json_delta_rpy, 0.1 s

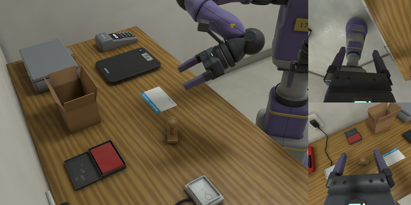R 377 -324 218, 35 -82 -44, -92 -39 0, 68. L 277 -23 165, 0 0 -100, 0 -100 0, 68. Camera 1035 -188 687, -73 -25 -63, -28 96 -6

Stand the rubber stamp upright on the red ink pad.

{"right": {"position": {"x": -0.8, "y": -0.2, "z": -8.5}}, "left": {"position": {"x": -0.3, "y": 0.2, "z": -8.7}}}
